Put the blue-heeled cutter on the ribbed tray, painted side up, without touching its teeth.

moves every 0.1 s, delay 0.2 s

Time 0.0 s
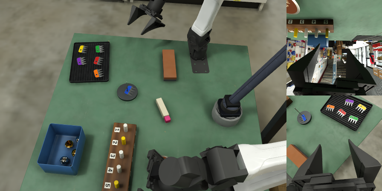C556 R494697466447571453432498573075 L502696301429570510472485405075

hold
R500501499501499501500
R501502496504498502500
R501502493507496504500
R501500488510494507500
R500499484513492509500
R501498480517490511500
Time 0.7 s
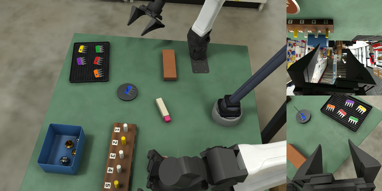C556 R494697465447571454430493571075 L502696301429570510472485405075

R501498476521488513500
R500498473524487515500
R500498471527486515500
R500498471529485513500
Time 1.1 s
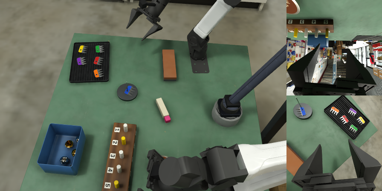C556 R494696456441571463424466555075 L502696301429570510472485405075

R499496471530485512500
R496493471530485512481
R496495470531485511500
R497499470531485507500
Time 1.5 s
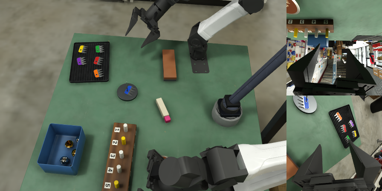C556 R493693444434571477425437520073 L502696301429570510472485405075

R498499470531484505500
R499498470531484503500
R501501470532484501500
R502504469532483499500
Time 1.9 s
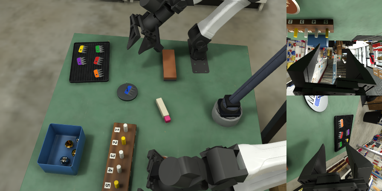C556 R493695432432573493430432477056 L502696301429570510472485405075

R501505470531483498500
R500505470531483496500
R500505471530484495500
R500505472528485494500
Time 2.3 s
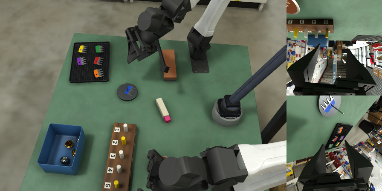C556 R493697420433574508439451438056 L502696301429570510472485405075

R500506475524486494500
R500505478521488494500
R500504482518490494500
R500503485515491495500
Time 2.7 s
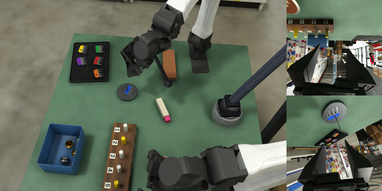C556 R493699409436574521450481415056 L502696301429570510472485405075

R500502489511494496500
R500501493507496497500
R499500495505497499500
R499500498
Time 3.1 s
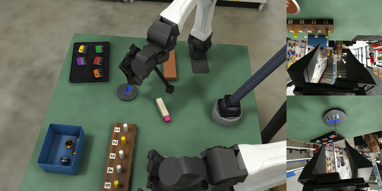C556 R493700404439574527458499409056 L502696301429570510472485405075

R499500498502499500500
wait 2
R498505501501500499500
R496513503499501498500
R493524505497501497500
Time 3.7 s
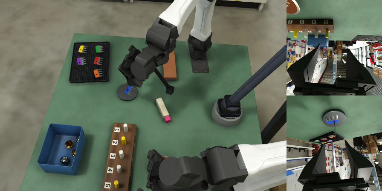C556 R493701403439574528459501409056 L502696301429570510472485405075

R491534509497502496500
R492537509497502496500
R495537507497501496500
R498533505497501496500
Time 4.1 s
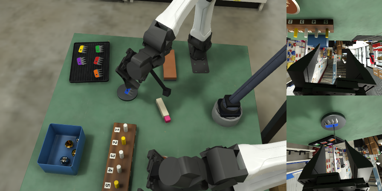C556 R490707404441576526458498409056 L502696301429570510472485405075

R499529503
R500524502
R501519502
R502513502
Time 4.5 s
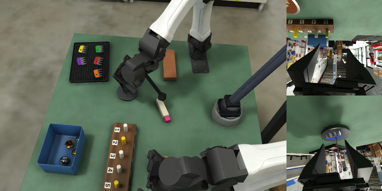C556 R488718406443579524456495411056 L502696301429570510472485405075

hold
hold
R502509502500499498479
hold
hold
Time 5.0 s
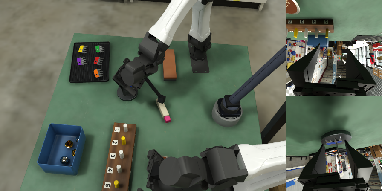C556 R488721406443579524456495410056 L502696301429570510472485405075

hold
R503507502
R502498499499501499492
R501489497498501500500
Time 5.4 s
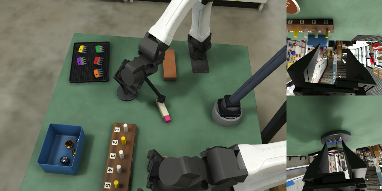C556 R488721406443579523456495410041 L502696301429570510472485405075

R501480496
R500471496
R501465497
R501462497
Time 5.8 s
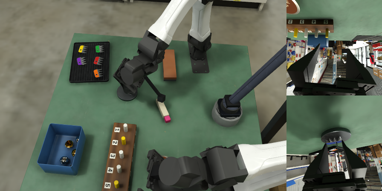C556 R488718406443579524456495411041 L502696301429570510472485405075

R501462496
R499464497498499501500
R490470500497497502500
R480478505497494502500
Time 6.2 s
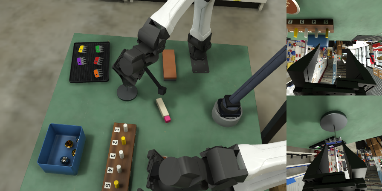C556 R488706406443579524456495411041 L502696301429570510472485405075

R472493513499491500500
R464504519500488499500
R453506520499486500500
R447509520499484501500
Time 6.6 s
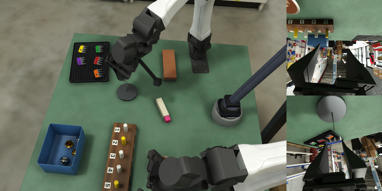C556 R481701409442579519464495407041 L502696301429570510472485405075

R447514522500484500500
R448516522500484500500
R448517522499484501500
R449517520499485502500
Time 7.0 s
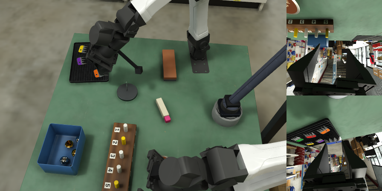C556 R462705418439579506484495401041 L502696301429570510472485405075

R456518517499488502500
R465517513499490502500
R475515509500493501500
R483511506500496501500
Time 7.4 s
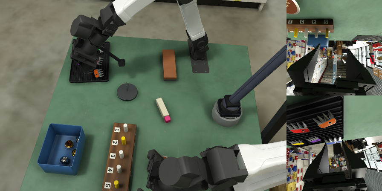C556 R447712425439579495501495400041 L502696301429570510472485405075

R489506503
hold
hold
R495501499
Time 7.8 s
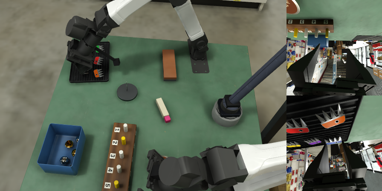C556 R441717428439579492507495400041 L502696301429570510472485405075

R498508498501499501500
R502516498503499500500
R504520500
R505520500503499500500
R503516499
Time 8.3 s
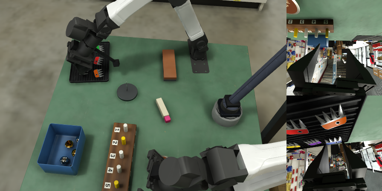C556 R441718428438578493507497400041 L502696301429570510472485405075

R503513499
R503512500
hold
hold
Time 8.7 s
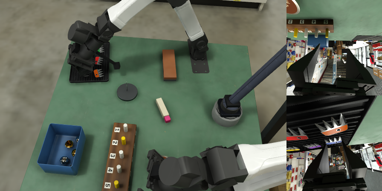C556 R441721428437577493507497400041 L502696301429570510472485405075

R505511501502500497510
hold
hold
hold
R504509501502500498500
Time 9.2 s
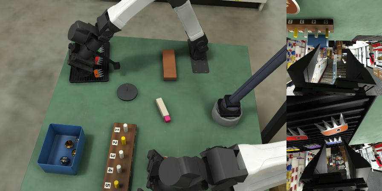C556 R441721428437577493507497400051 L502696301429570510472485405075

R501497500501500500500
R499483499501500501500
R500471499501500502500
R501460499500500504524
R505455500
R510457500
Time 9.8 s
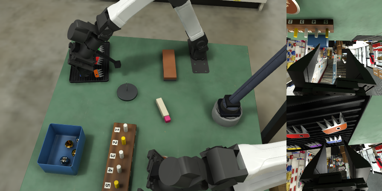C556 R442718428438578494507498400051 L502696301429570510472485405075

R511463500500500505500
R512472501500501505500
R511485502
hold
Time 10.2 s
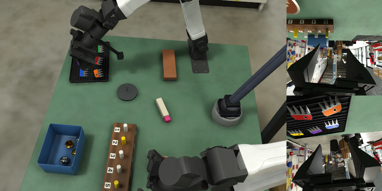C556 R445704428434574493508497400075 L502696301429570510472485405075

hold
hold
hold
hold
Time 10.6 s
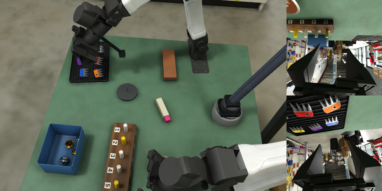C556 R446702428433574493507497400075 L502696301429570510472485405075

hold
hold
hold
hold
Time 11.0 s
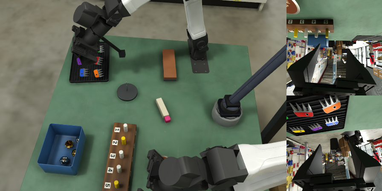C556 R446702428433574493507497400075 L502696301429570510472485405075

hold
hold
hold
hold
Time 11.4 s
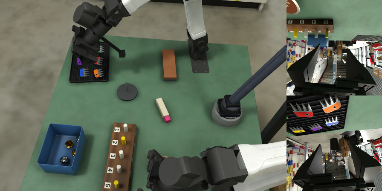C556 R446702428433574493507497400075 L502696301429570510472485405075

done
